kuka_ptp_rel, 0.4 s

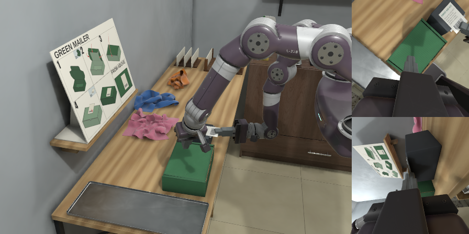R joints 25 86 61 36 -44 -93 87, 480 -212 75, 94 33 1, 1 0 -100, 0. L joints -5 52 23 78 -107 -25 60, 559 55 173, 26 -42 -87, -85 -53 0, 0. Torso joints 947. Base. Camera 343 1039 841, 22 -85 -49, -97 -25 0

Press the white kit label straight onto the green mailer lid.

R: PTP_REL {A1 -1.02, A2 -8.73, A3 5.01, A4 5.64, A5 0.94, A6 -1.49, A7 -1.28}
R: GRIP(0.0)
L: PTP_REL {A1 0.01, A2 -0.24, A3 0.20, A4 0.12, A5 0.25, A6 0.03, A7 -0.28}
